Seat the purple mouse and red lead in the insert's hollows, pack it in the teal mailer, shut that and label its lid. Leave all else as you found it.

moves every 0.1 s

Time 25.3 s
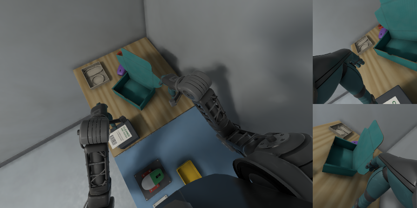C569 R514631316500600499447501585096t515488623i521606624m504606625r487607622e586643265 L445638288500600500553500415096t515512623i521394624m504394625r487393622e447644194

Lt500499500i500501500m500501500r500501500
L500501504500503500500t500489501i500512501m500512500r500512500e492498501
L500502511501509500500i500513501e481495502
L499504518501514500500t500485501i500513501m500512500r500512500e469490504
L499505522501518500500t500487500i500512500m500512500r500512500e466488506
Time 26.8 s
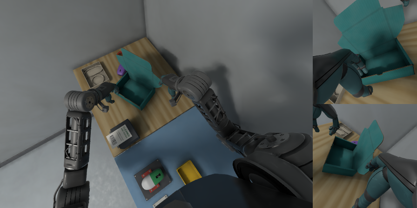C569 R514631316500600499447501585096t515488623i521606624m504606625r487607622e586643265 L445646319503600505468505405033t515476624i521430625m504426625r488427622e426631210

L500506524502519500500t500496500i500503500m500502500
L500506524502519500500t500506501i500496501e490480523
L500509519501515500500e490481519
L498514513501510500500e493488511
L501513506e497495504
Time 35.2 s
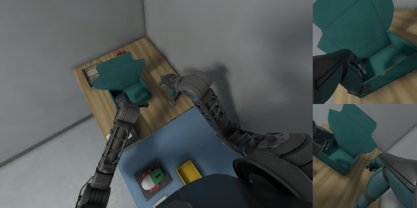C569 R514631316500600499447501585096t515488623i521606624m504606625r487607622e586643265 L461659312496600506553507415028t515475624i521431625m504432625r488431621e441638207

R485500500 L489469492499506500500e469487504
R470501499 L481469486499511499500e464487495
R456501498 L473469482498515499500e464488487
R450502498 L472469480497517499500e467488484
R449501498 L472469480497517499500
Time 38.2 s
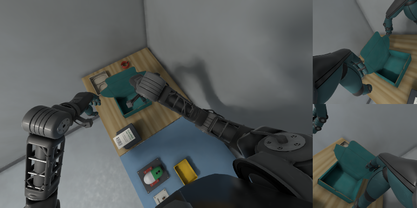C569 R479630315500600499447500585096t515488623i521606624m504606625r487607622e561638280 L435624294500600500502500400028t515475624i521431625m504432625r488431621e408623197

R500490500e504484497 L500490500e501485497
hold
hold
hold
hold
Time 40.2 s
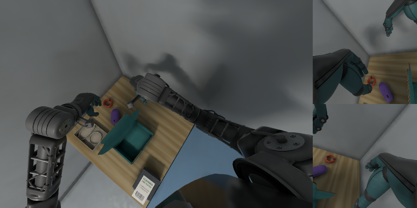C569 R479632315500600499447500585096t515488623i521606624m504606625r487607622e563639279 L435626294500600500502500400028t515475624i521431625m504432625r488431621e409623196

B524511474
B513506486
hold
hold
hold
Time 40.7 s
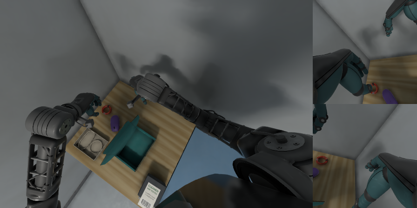C569 R479632315500600499447501585096t515488623i521606624m504606625r487607622e562639279 L435626294500600500502500400028t515475624i521431625m504432625r488431621e408623196

hold
hold
hold
hold
L499507500500505500500t500512500i500488500m500488500r500488500
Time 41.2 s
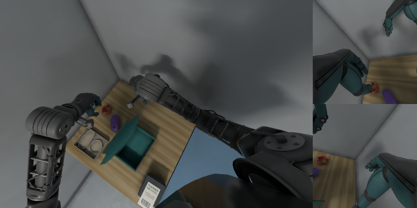C569 R479632315500600499447501585096t515488623i521606624m504606625r487607622e562639279 L435626294500600500501500400028t515475624i521431625m504431625r488431621e409623196

L498516501500510500500t500524500i500476500m500479501r500478500
L497523500500515500500t500524500i500476500r500480501
L497525500500517500500m500484500r500484500
L496527500500519500500
L496528501500519500500r500496499
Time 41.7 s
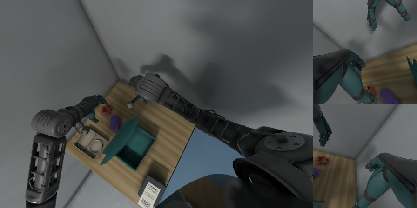C569 R479632315500600499447501585096t515488623i521606624m504606625r487607622e562639279 L434638294500600500472500404079t515500624i521406626m504406626r488406622e407624190

L496529501500519500500t500501500
L496529501500518500500
L497528501500518500500
L497527501500519500500
L497527501500519500500
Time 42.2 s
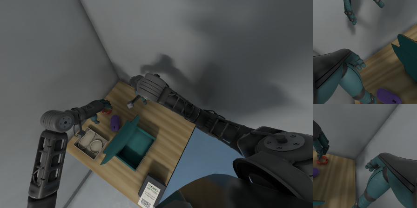C569 R479632315500600499447500585096t515488623i521606624m504606625r487607622e562639279 L432653295500600500442500419080t515501624i521406626m504406626r487405621e407623189

L497528501500519500500
L497528501500519500500
L496528501500519500500
L496528501500518500500
L496528501500518500500
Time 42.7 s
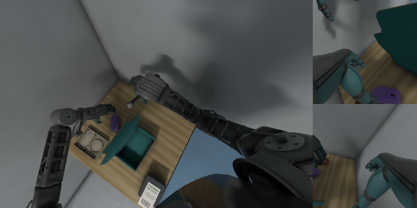C569 R479632315500600499447500585096t515488623i521606624m504606625r487607622e562639279 L430668295500600500418500442080t515501624i521406626m504406626r487405621e409624194

L497528501500519500500
L496527501500519500500
L496528500500519501500
L496527501500519501500
L497527501500518500500
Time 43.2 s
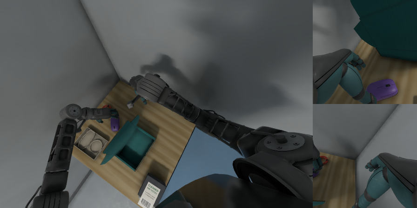C569 R479632315500600499447500585096t515488623i521606624m504606625r487607622e562639279 L429682296500600500404500473080t515501624i521406626m504406626r487405621e412623204

L497526501500516500500
L498525500500512500500
L499522500500507501500
L500514500
hold
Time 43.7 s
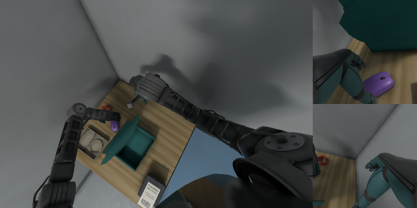C569 R479632315500600499447500585096t515488623i521606624m504606625r487607622e562639279 L428692296500600500401500488080t515501624i521406626m504406626r487405621e416623212

hold
hold
L501511501500501500500
L503522502
L504526502500501500500
L502523501500501500500
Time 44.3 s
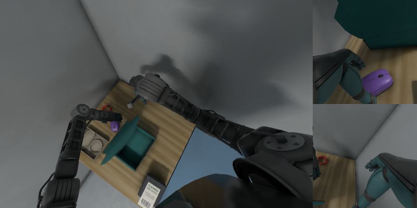C569 R479632315500600499447501585096t515488623i521606624m504606625r487607622e562639279 L429699296500600500401500489080t515501624i521406626m504406626r487405621e419623215

L500521500
L500519500
L500512500
hold
hold
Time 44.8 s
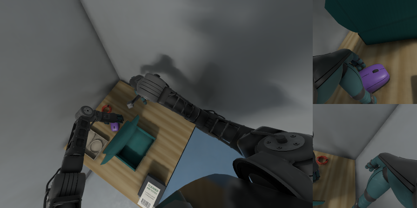C569 R479632315500600499447501585096t515488623i521606624m504606625r487607622e562639279 L429707296500600500401500490080t515501624i521406626m504406626r487405621e423623219

Lt500495500i500504500m500505500r500505500
hold
Lt500495500i500504500r500505500
Lt500495500i500504500m500505500r500505500
Lt500495500i500504500m500505500r500505500
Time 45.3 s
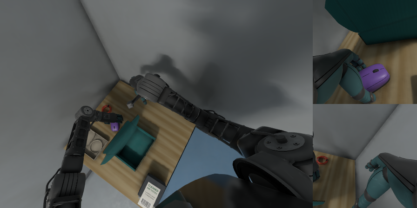C569 R479632315500600499447501585096t515488623i521606624m504606625r487607622e562639279 L429707296500600500401500490069t515495624i521410626m504411626r488411621e423623219

Li500504500m500505500r500505500
Lt500496500i500504500m500505500r500505500
Lt500496500i500504500m500505500r500505500
Lt500496500i500504500m500505500r500505500
Lt500496500i500504500m500505500r500505500
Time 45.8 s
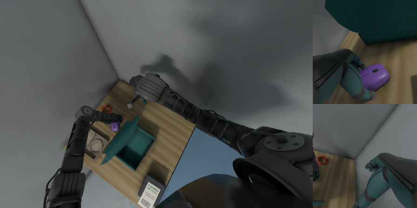C569 R479632315500600499447501585096t515488623i521606624m504606625r487607622e562639279 L429707296500600500401500490057t515490624i521417626m504419626r488419621e423623219

Lt500501500i500505500m500501500r500505500
Li500505500r500505500
Li500505500r500499500
Li500502500
Lt500492500i500502500m500503500r500501500
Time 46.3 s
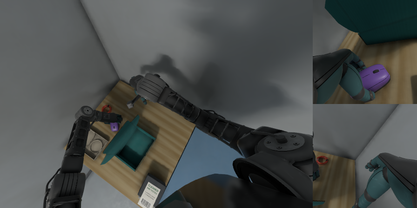C569 R479632315500600499447501585096t515488623i521606624m504606625r487607622e562639279 L429707296500600500401500490056t515492624i521422626m504420626r487421622e423623219

Lt501485499i500506499m500505499r500502500
Lt501480498i500509499m500506499
Lr500502500
Lt501481498i500511499m500507499r500503500
hold
Li500511498
L500498500
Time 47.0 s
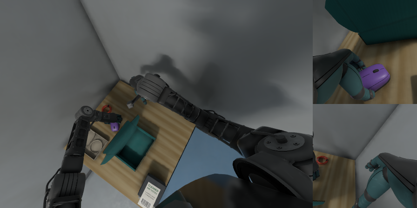C569 R479632315500600499447501585096t515488623i521606624m504606625r487607622e562639279 L429707296500600500401500490052t516489624i521422626m504422626r487423622e423623219

L500487500
L500476500500499500500
L496473498500495500500
L494478496500491500500
L491487494500486499500
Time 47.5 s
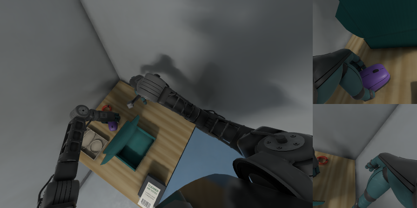C569 R479632315500600499447501585096t515488623i521606624m504606625r487607622e562639279 L428697296499600500401499483052t516489624i521422625m504422626r487423622e418624211

L489495493500482499500
L487498492500481500500
L487498492500481500500e491504473
L487498493500481500500t499480498r500503499e491502475
L488499493500480500500
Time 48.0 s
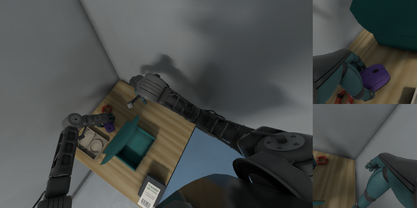C569 R479632315500600499447501585096t515488623i521606624m504606625r487607622e562639279 L421695292500600499412500452052t516489625i521422625m504422626r487423622e413627198

L488498493501480500500
L488499492501481500500
L487498492500481500500
L488498493500481500500
L488498493500481500500
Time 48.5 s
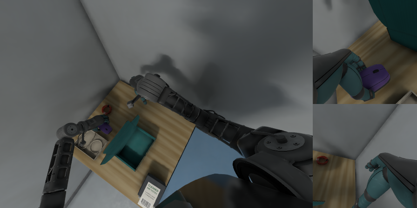C569 R479632315500600499447501585096t515488623i521606624m504606625r487607622e562639279 L415694288500600500435500424052t515490625i521423625m504422626r487423621e411628186

L488498492500481500500
L487498492500481500500
L488498493500481500500
L488499493500481500500
L488498493501481500500
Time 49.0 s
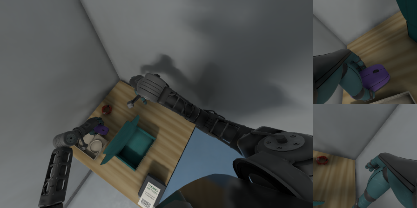C569 R479632315500600499447501585096t515488623i521606624m504606625r487607622e562639279 L409694284500600500464500407052t515490625i521423625m504422626r487423621e411628176

L488498492500481500500
L488498492500481500500
L488499493500481501500
L488498493500481501500
L488498493500481500500
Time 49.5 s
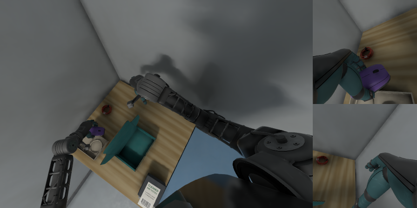C569 R479632315500600499447501585096t515488623i521606624m504606625r487607622e562639279 L402693280500600500498500400052t515490625i521423625m504422626r487423621e414630169

L488498493500481500500
L488499492500480500500
L488498492500480500500
L488499492500481500500
L488498493500481500500
